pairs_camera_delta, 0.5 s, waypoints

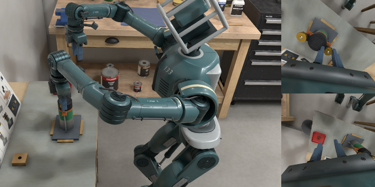R -285 -174 1394, -7 78 62, 59 53 -61, 38. L -306 44 1218, -8 78 62, 41 59 -70, 25. Base. Camera 988, 7 -79 -61

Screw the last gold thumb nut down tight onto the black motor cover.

R: position x=+0 y=+0 z=+0 | L: position x=+0 y=+0 z=+0 rotation rx=+0.0 ry=+0.6 rz=+0.3 grip=+13 | base forward=+0 left=+0 turn_left=+0.0
